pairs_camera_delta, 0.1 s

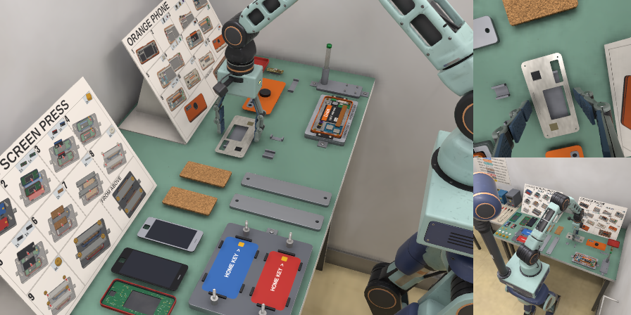R 6 -70 1488, -1 76 65, -95 -22 24, 85. Base. Camera 933, 2 -76 -64

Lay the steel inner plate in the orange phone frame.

position x=+0 y=+2 z=+3 rotation rx=+0.0 ry=+0.0 rz=+0.0
